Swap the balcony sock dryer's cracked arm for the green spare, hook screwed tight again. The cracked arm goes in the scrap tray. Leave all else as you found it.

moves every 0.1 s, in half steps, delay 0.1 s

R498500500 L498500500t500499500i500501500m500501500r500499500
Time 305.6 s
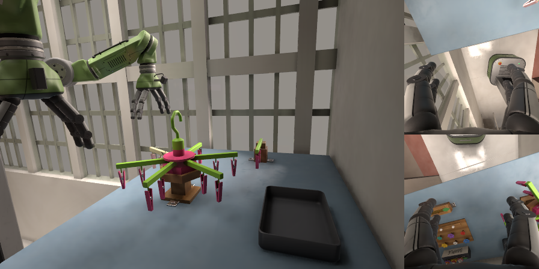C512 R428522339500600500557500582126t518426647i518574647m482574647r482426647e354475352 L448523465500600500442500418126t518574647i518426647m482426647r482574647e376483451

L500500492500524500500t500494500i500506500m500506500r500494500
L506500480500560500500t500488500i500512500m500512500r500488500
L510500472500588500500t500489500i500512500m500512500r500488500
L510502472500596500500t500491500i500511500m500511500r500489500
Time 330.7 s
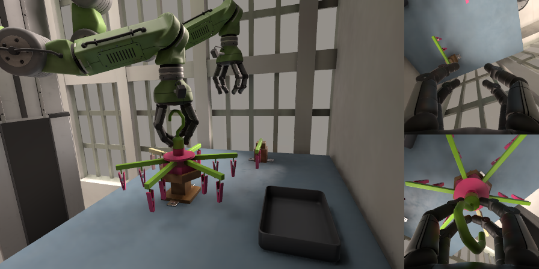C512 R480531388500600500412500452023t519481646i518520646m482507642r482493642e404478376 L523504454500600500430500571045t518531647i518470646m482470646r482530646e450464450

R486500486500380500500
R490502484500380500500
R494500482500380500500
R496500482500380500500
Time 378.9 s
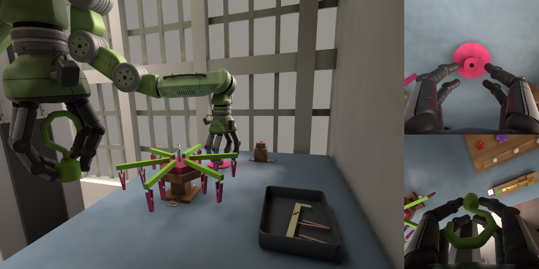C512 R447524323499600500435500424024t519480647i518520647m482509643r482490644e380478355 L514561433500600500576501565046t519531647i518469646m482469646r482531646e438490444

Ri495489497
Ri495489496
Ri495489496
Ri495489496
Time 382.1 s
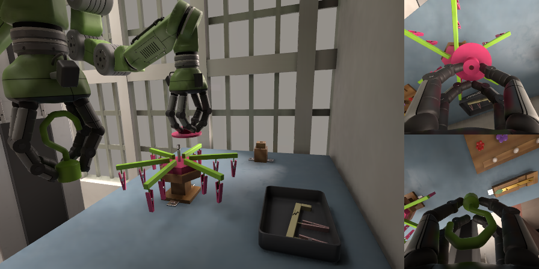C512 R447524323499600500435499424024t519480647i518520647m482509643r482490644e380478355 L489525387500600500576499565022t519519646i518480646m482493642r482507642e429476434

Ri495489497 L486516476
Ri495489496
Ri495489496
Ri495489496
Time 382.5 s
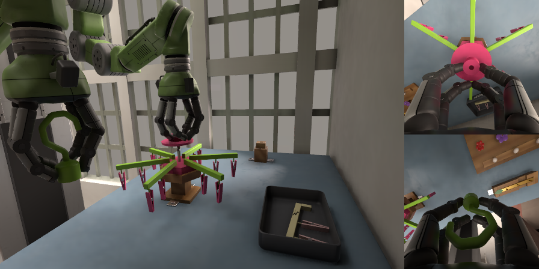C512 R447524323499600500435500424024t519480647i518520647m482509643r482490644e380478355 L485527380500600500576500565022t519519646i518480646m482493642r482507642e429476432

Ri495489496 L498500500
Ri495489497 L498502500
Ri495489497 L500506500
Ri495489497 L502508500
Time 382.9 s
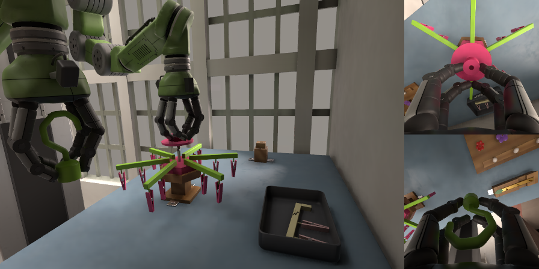C512 R447524323499600500435500424024t519480647i518520647m482509643r482490644e380478355 L485527380500600500576500565022t519519646i518480646m482493642r482507642e429476432

Ri495489496 L500510500
Ri495489496 L498512500
Ri495489496 L498514502
Ri495489497 L498514502
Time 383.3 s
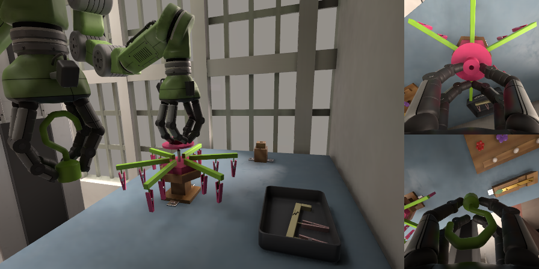C512 R447524323499600500435500424024t519480647i518520647m482509643r482490644e380478355 L485529380500600500576500564022t519519646i518480646m482493642r482507642e429477432

Ri495489497 L498514502
Ri495489497 L498514500
Ri495489496 L498512500
Ri495489496 L498512500
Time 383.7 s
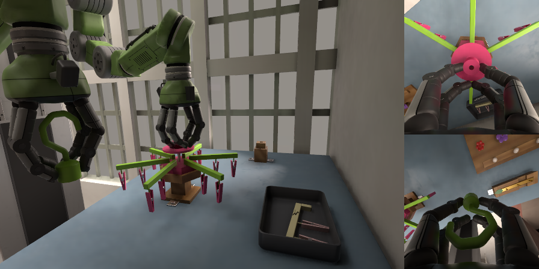C512 R447524323499600500435500424024t519480647i518520647m482509643r482490644e380478355 L485532380500600500576500565022t519519646i518480646m482493642r482507642e429478432

Ri495489496 L500512502
Ri495489496 L500514502
Ri495489497 L498516502
Ri495489497 L498514500
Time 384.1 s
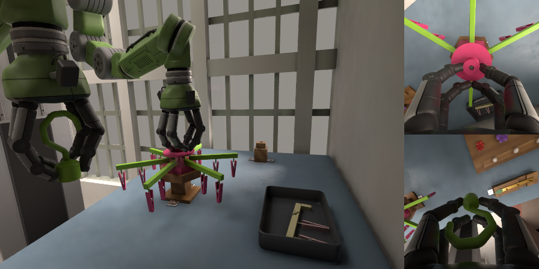C512 R447524323499600500435500424024t519480647i518520647m482509643r482490644e380478355 L485535380500600500576500565022t519519646i518480646m482493642r482507642e429479432

Ri495489497 L498512500
Ri495489496 L498510502
Ri495489496 L498506502
Ri495489496
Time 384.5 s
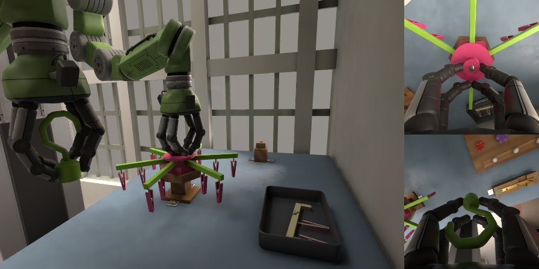C512 R447524323499600500435500424024t519480647i518520647m482509643r482490644e380478355 L485537380500600500576500564022t519519646i518480646m482493642r482507642e429480432

Ri495489497
Ri495489497
Ri495489497
Ri495489496
Ri495489496
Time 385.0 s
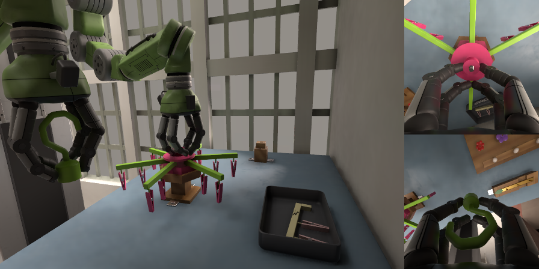C512 R447524323499600500435500424024t519480647i518520647m482509643r482490644e380478355 L485537380500600500576500565022t519519646i518480646m482493642r482507642e429480432

Ri495489496 L498504502
Ri495489496
Ri495489497
Ri495489497
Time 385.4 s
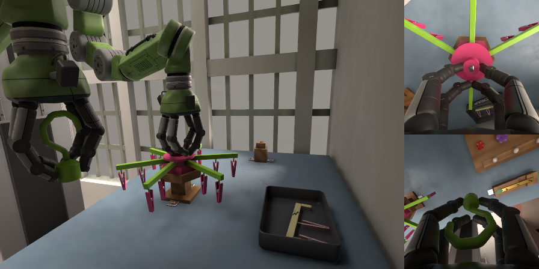C512 R447524323499600500435500424024t519480647i518520647m482509643r482490644e380478355 L485537380500600500576500565022t519519646i518480646m482493642r482507642e429480432

Ri495489497 Lt500490496i500515495
Ri495489496 L500502500t500495499i500507499m500501500r500499500
Ri495489496 L500500500t500501500i500500501m500499500r500501500
Ri495489496 Li500499500
Ri495489497 Lt500502500i500499499m500498500r500502500
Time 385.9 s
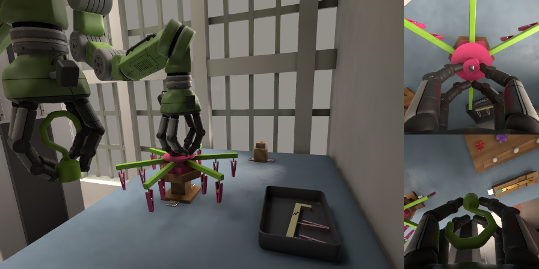C512 R447524323499600500435500424024t519480647i518520647m482509643r482490644e380478355 L485537380500600500576500565025t519520646i518479647m482493642r482508642e429480432

Ri495489497 Lt500502500i500498499m500497500r500502500
Ri495489497 Lt500504499i500496499m500496500r500504500
Ri495489496 Lt500509500i500490500m500484503r500516503
Ri495489496 L498500502t500512501i500488501m500479504r500521504
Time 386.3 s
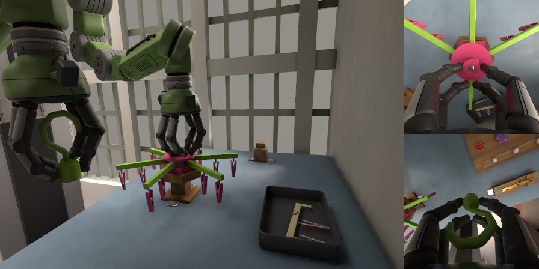C512 R447524323499600500435500424024t519480647i518520647m482509643r482490644e380478355 L485537380500600500576500565032t519523646i518476646m482489642r482511642e429480432

Ri495489496 L498478502t500509501i500492501m500481504r500519504
Ri495489496 L500448502m500488502r500512502
R510500520500492500500i495489497 L506438514
R524500548500480500500i495489497 L514450532m500497500r500503500
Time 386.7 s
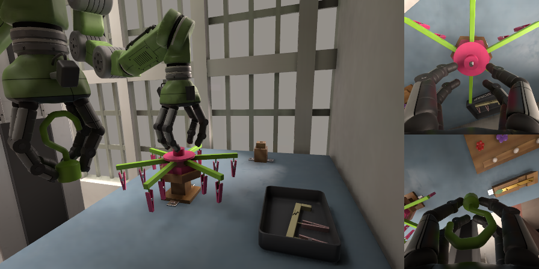C512 R447524323499600500435500424024t519480647i518520647m482509643r482490644e380478355 L486530380500600499576500565051t519534647i518466647m482468647r482531646e429478432

R540502578500462500500i495489497 L530470560e504494516
R550502596500446498500i495489496 L546488588e506502524
R554500604500434498500i495489496 L556496608e508504526
R554500604502424500500t501509497i495487496m500498500r500502499 L558498616e512502526
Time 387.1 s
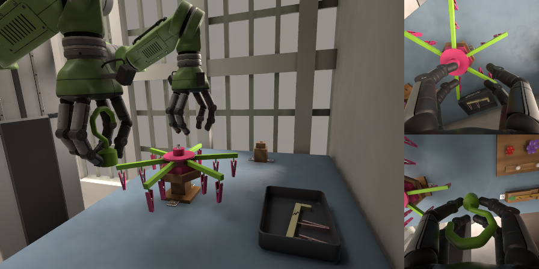C512 R456524339500600499461499408024t519480647i518520647m482509643r482490644e383477359 L493524394500600499576501565052t519534647i518466647m482467647r482533646e430476435

R554500604502420500500t501511496i495485495m500496499r500504498 L558498616e518504524
R554500604502418498500t500512496i495483494m500494498r500506498 L560496616
R554502604502420498500t500514495i495481493m500493497r500507497 L560496616
R554502602502426498500t500515494i495479491m500492496r500507496 L560496616
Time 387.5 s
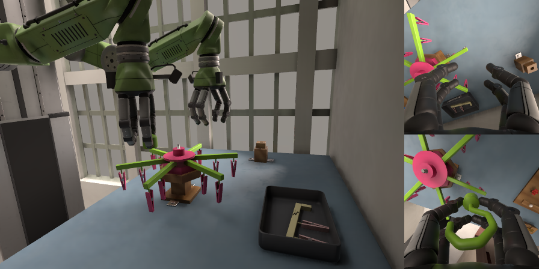C512 R468524360499600500517500401023t519480647i518520647m482506643r482493642e391474365 L505523418500600499576501565052t519534647i518466647m482466647r482534646e433477441

R548506592502438498500t500516494i495477491m500492496r500508496 L560498616
R540510578500454498500i495477491 L558498612
R526520554500470498500i495477491 L540498580
R514526530502482498500t500515494i495477491 L518498536
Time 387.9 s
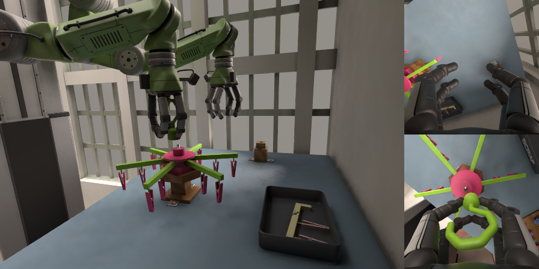C512 R477525378499600499554499416023t519481646i518520647m482506642r482494642e401470371 L518523441499600499576501565052t519534647i518466647m482466647r482534646e442476446

R504522510502492498500i495477491 L502498506
Ri495478491r500506497
Rt500510496i495485494m500499499r500500501
Rt500507498i495489497m500504502r500496502
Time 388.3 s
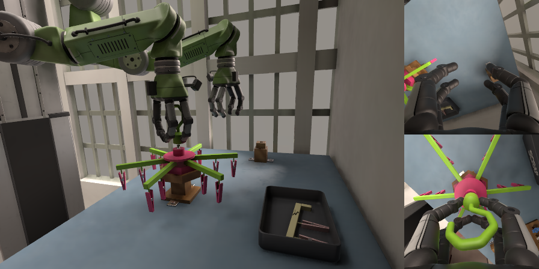C512 R479528381500600499559500419023t519481646i518520647m482506642r482494642e403471373 L519522443500600500576500565052t519534647i518466647m482466647r482534646e444476447

Ri495489497
R496504500i495489497m500502501
R494508500i495489496
R494508500i495489496
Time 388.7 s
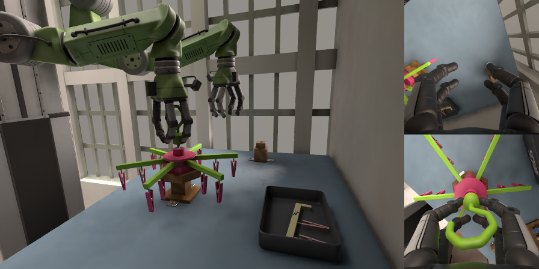C512 R479529381500600500559500419024t519480647i518520647m482509644r482490644e402471373 L519522443500600500576500565052t519534647i518466647m482466647r482534646e444476447

R496508500i495489496 L496500500
R496508500i496489497
R498508500i496489497
R498508500i496489497
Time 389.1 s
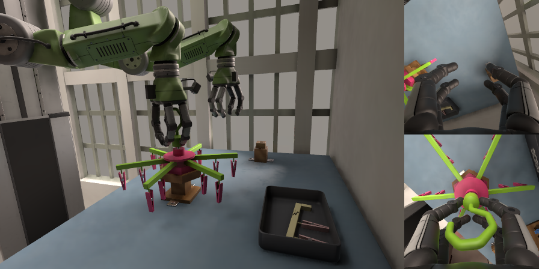C512 R478530381500600500559500419024t519480647i518520647m482509644r482490644e402472373 L519522443500600500576500565052t519534647i518466647m482466647r482534646e444476447

R498508500i496489496
R498506500i496489496
Rt500509497i496487496m500499499r500502499
Rt500510496i496485495m500497498r500504498
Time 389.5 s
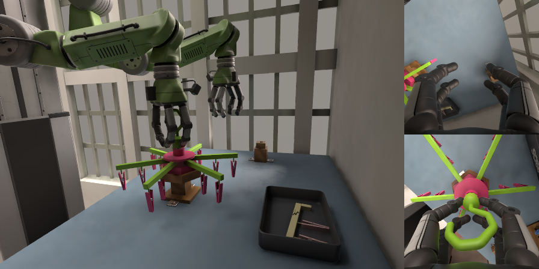C512 R478531381500600500559499419024t519480647i518520647m482509644r482490644e402473373 L519522443500600500576500565052t519534647i518466647m482466647r482534646e444476447

Rt500512495i496483494m500495497r500506497
Rt500514495i496480493m500493497r500507497
R496506502500514500500t500515494i496478491m500491496r500508496
R494506504500534500500i496477491
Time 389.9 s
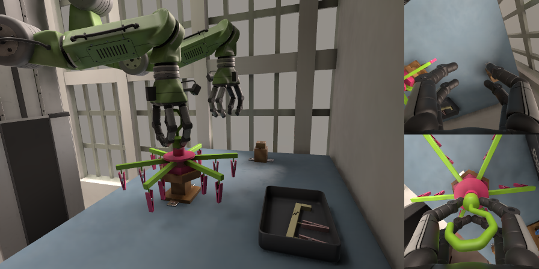C512 R478531381500600500558499419023t519481646i518520646m482506642r482494642e402473373 L519522443500600500576500565052t519534647i518466647m482466647r482534646e444476447

R492504508500566502500i496478491
R492504514500598502500i496478491
R496504518500618500500i497478491
R498504518500624500500i497478491
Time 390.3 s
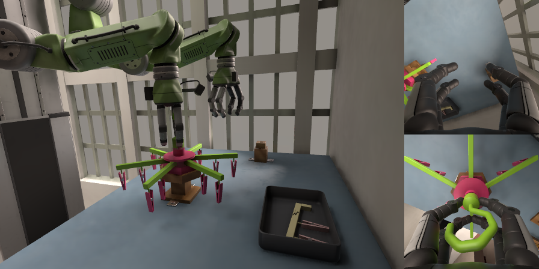C512 R478531383500600500509500400023t519481646i518519646m482505642r482494642e401475373 L519522443500600500576500565052t519534647i518466647m482466647r482534646e444476447

R502504518500626500500i497478491
R506504516500624500500i497478491
R510504514500624500500i497478492
R514504512502624500500i497478492
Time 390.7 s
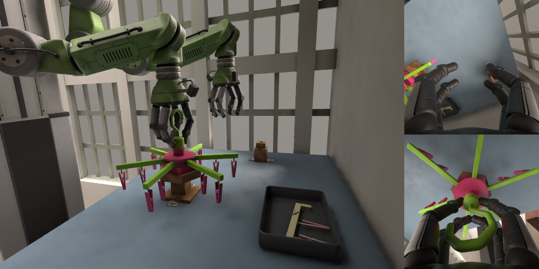C512 R479531387500600500428500430023t519481646i518519646m482505642r482494642e403478375 L519522443500600500576500565052t519534647i518466647m482466647r482534646e444476447

R516504508502624500500i497478492
R516504504500624500500i497478491
R516504498500624500500i497478491
R516504494500624500500i497477491
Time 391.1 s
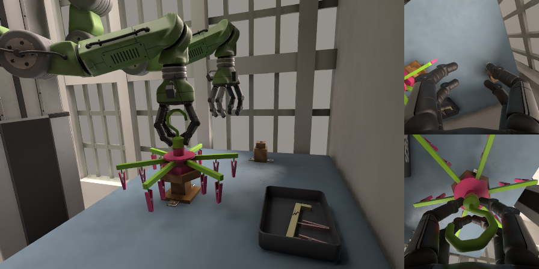C512 R482531388500600500401500511023t519481646i518520646m482505642r482494642e407479376 L519522443500600500576500565052t519534647i518466647m482466647r482534646e444476447

R514504490500624498500i497478492
R512504488500624498500i497478492
R510504484500624498500i497478492
R506504482502624500500i497478491
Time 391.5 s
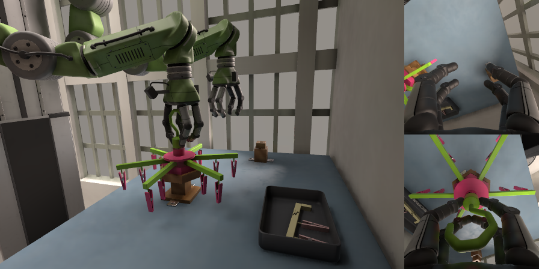C512 R486531386500600500446500584022t519481646i518519646m482505642r482494642e410480376 L519522443500600500576500565052t519534647i518466647m482466647r482534646e444476447

R502504482500624500500i497478491
R498504480500624500500i497478491
R494504480500624498500i497478492
R490504482500624498500t499515494i497478492
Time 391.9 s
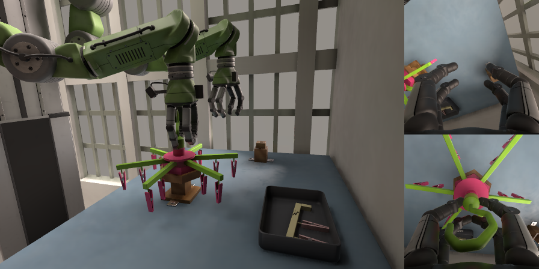C512 R486531382500600500530500595022t519481646i518519646m482505642r482494642e411481374 L519522443500600500576500565052t519534647i518466647m482466647r482534646e444476447

R486504484500624500500i497478492
R484504486500624500500i498478492
R482504490500624500500i498478491
R480504494500624500500i498478491
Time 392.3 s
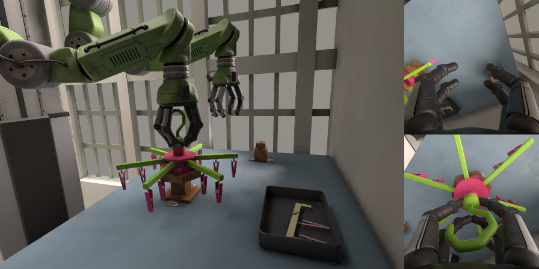C512 R484531380500600500593500537022t518481646i518519646m482505642r482494642e409484373 L519522443500600500576500565052t519534647i518466647m482466647r482534646e444476447

R478504498500624500500i497478492
R478504502500622500500i497478492
R484504502498588500500i497478491
R492504502498542502500i497478491
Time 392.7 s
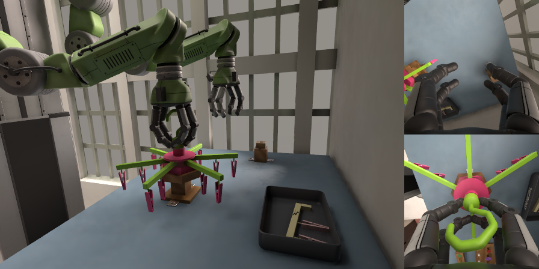C512 R480532380501600500589499454022t518481646i518519646m482505642r482494642e405488372 L519522443500600500576500565052t519534647i518466647m482466647r482534646e444476447

R496504500i497478491
Ri497478491
Rt501514495i497480492m500493497r500507497
R498504498500496500500t500506498i499491497m500497499r500503499
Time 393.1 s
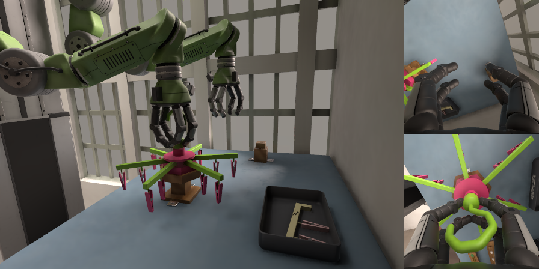C512 R480532380500600500584500446022t518481646i518519646m482505642r482494642e405488373 L519522443500600500576500565052t519534647i518466647m482466647r482534646e444476447

R498504498500492500500t499500500i500500501m500501500r500499500
R500504498500478500500t500499500i500501500
R502504496500462500500t500499500i500501500m500502500r500498500
R506504496500434500500t500498500i500502500m500502500r500498500
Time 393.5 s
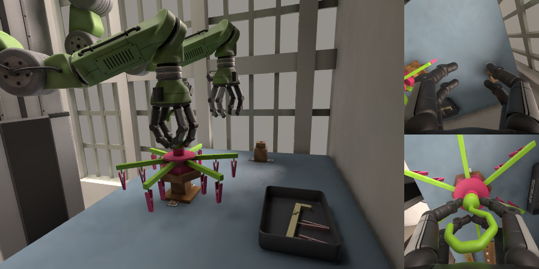C512 R480532380500600500589500454027t518479646i518521647m482507642r482492642e405488373 L519522443500600500576500565052t519534647i518466647m482466647r482534646e444476447

R512502496500404500500t500497499i500503499m500504500r500496500
R516500498500386500500t500493500i500506500m500514503r500487503
R516500502500382500500t500495501i500504500m500515504r500486504
R514500506500382500500t500498500m500513503r500487503
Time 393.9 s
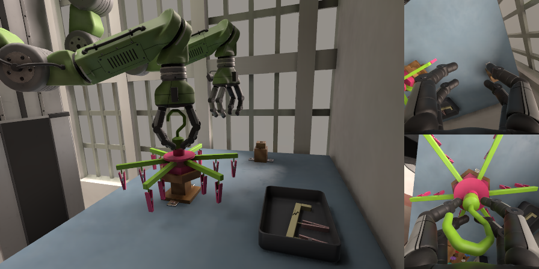C512 R483532379500600500598500521036t518473646i518526646m482515644r482484644e407486373 L519522443500600500576500565052t519534647i518466647m482466647r482534646e444476447

R512502510500382500500t500501500m500508502r500492502
R510500512502382498500t500501500
R508500516502382498500m500503501
R504500516500382500500
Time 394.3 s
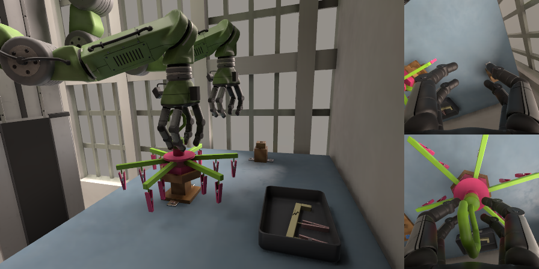C512 R486532381500600500549500587037t518473647i518526647m482526646r482474646e410483373 L519522443500600500576500565052t519534647i518466647m482466647r482534646e444476447

R500502518500382500500r500499500
R496500518500382498500e500486508
R492500516500382498500e496488506 Le502506500
R488500516500380500500
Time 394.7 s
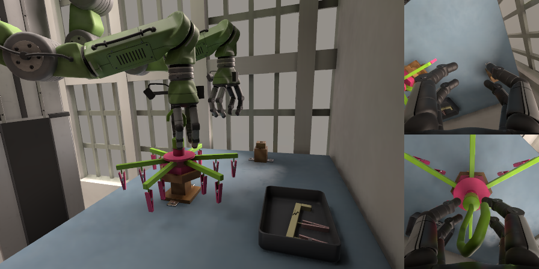C512 R486532385500600500468500595037t518473647i518526647m482527647r482473647e410480375 L519522443500600500576500565052t519534647i518466647m482466647r482534646e444476447

R484504514500382500500
R484500510500382500500
R482502506500382500500
R480502504500382500500
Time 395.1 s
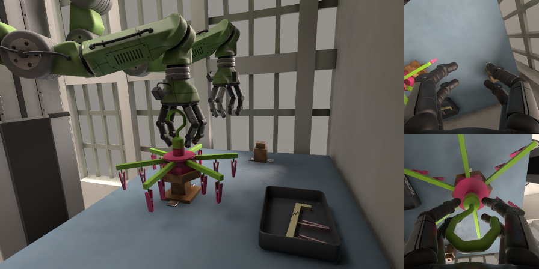C512 R484532388500600500408500538037t518473647i518526647m482527647r482473647e408479376 L519522443500600500576500565052t519534647i518466647m482466647r482534646e444477447

R478502500500382500500
R480500496500382500500
R482500492500382500500
R484502490500382500500
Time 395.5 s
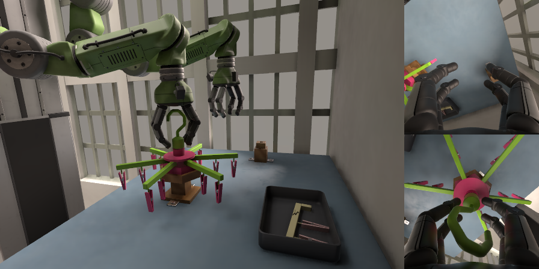C512 R480532388500600500410500457037t518473647i518526647m482527647r482473647e405479376 L519522443500600500576500565052t519534647i518466647m482466647r482534646e444477447

R484502486500380500500
R488502484500382500500
R492500482500382500500
R496500482500382500500
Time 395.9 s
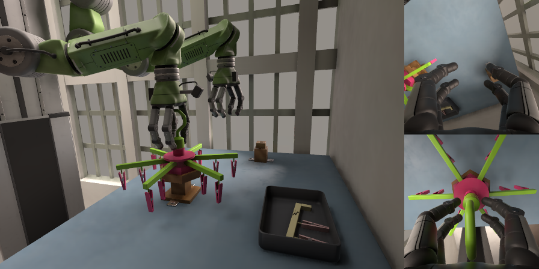C512 R478532385500600500473500404037t518473647i518526647m482527647r482473647e402478374 L519522443500600500576500565052t519534647i518466647m482466647r482534646e444477447

R500502482500382500500
R500502488500414500500
R498502494500460500500
hold
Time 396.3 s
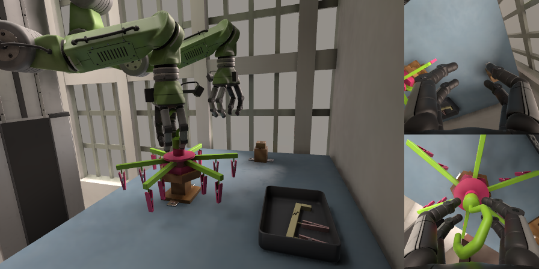C512 R478532382500600500541500409037t518473647i518526647m482527647r482473647e401475373 L519522443500600500576500565052t519534647i518466647m482466647r482534646e444477447

hold
R498500500
hold
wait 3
R496498500500508500500t500504500i500496500m500496500r500504500
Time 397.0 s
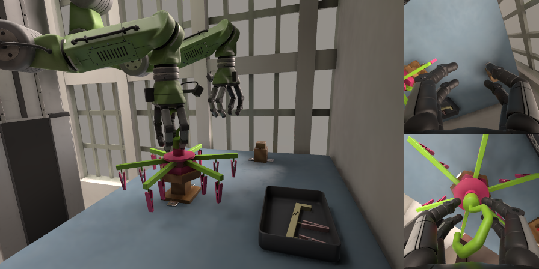C512 R478532382500600500542500409037t518473647i518526647m482527647r482473647e401475373 L519522443500600500576500565052t519534647i518466647m482466647r482534646e444477447

R496498500500516500500t500510500i500491500m500490500r500509500
R496498502500528500500t500502500i500498500m500498500r500502500
R496500506500542500500t500505498i500493498m500492498r500507498
R496500510500572500500t500508497i500488496m500489496r500511496e500500504 Le500500500
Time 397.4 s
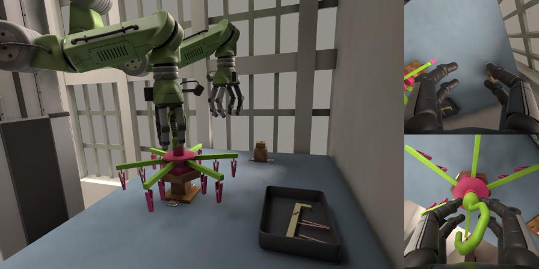C512 R478531382500600500528500404028t518477647i518522647m482521647r482478647e401475373 L519522443500600500576500565052t519534647i518466647m482466647r482534646e444477447

R498500514500600500500t500511496i500484494m500485494r500515494
R500500516500614500500i500487495r500511496
R504500518500618498500t500512496i500485495m500492498r500508498
R508500516500618498500
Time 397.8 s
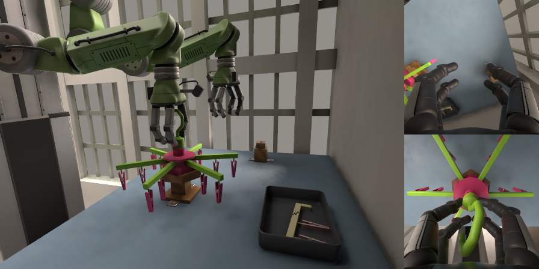C512 R478532385499600500459500409023t518480646i518518645m482507641r482492641e402476374 L519522443500600500576500565052t519534647i518466647m482466647r482534646e444477447

R510500512500620500500m500498500
R514500508500620500500m500498499
R516500506500618500500
R516500502500618500500
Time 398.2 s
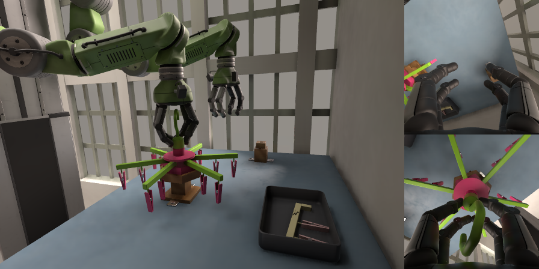C512 R481531388499600500404500470023t518480646i518519646m482506642r482493642e405478376 L519522443500600500576500565052t519534647i518466647m482466647r482534646e444477447

R516500498500618500500
R514500494500618498500
R514500490500618498500
R512500486500618500500
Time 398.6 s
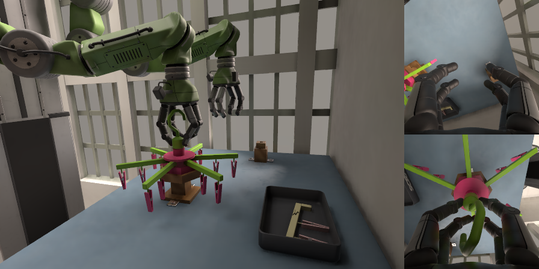C512 R484532387500600501414500551023t518481646i518519646m482507642r482493642e408479376 L519522443500600500576500565052t519534647i518466647m482466647r482534646e444477447

R510500484500620500500
R506500482498620500500
R502500482498618500500
R498500482500618500500
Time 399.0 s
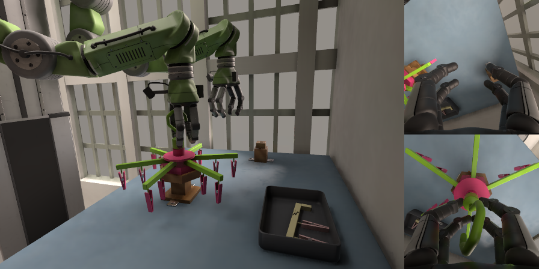C512 R486531384500600500482500598023t518481646i518519646m482507642r482493642e410479375 L519522443500600500576500565052t519534647i518466647m482466647r482534646e444477447

R494500482500618498500
R490500482500618500500
R486502484500618500500
R484500488500618500500
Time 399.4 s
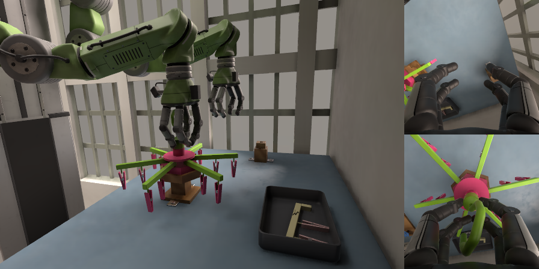C512 R485531381500600500562500579023t518481646i518519646m482507642r482493642e410482373 L519522443500600500576500565052t519534647i518466647m482466647r482534646e444477447

R482502490500618500500
R480500494500618500500
R480500496500618500500
R480500502500618502500
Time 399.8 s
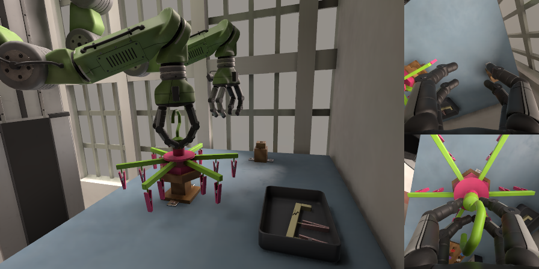C512 R482532379501600500600499507023t518481646i518519646m482507642r482493642e407485372 L519522443500600500576500565052t519534647i518466647m482466647r482534646e444477447

R482500504500610502500
R488502504500570500500
R494502502500528500500
Rt500509497i499486495m500500501r500499500
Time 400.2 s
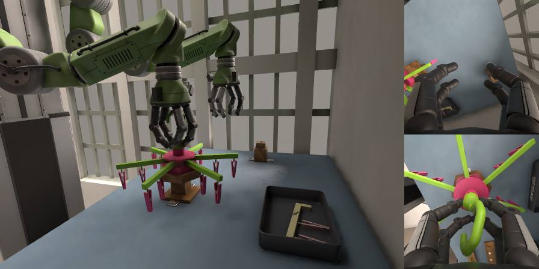C512 R480532380500600500585500447023t518481646i518519646m482507642r482493642e405487373 L519522443500600500576500565052t519534647i518466647m482466647r482534646e444477447

R498500498500500500500t500505499i499491498m500505502r500495502
Ri499492498m500505502r500494502
Rt500504499i499494498m500505501
R498502498500498500500t500502499i500497499m500499500r500501500
